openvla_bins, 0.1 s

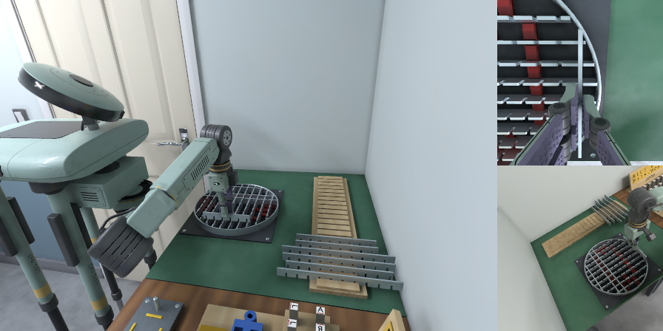R -72 144 878, 7 91 41, -23 41 -88, 3. Base. Camera 1444, -7 -91 -41

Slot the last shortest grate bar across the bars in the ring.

128 128 128 128 128 128 0 128 128 128
